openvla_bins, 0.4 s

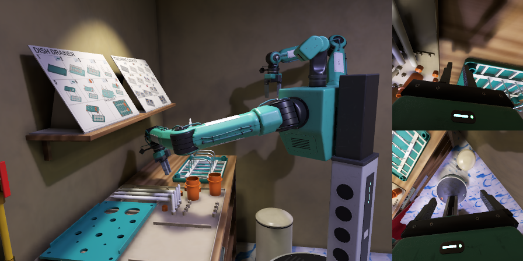R 447 -208 1620, 4 98 19, 75 -16 64, 110. L -145 212 1434, 33 94 13, 19 -20 96, 28. Base. Camera 546, -4 -98 -19

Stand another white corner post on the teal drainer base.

128 128 128 128 128 128 255 99 147 64 120 138 79 64 128 128 128
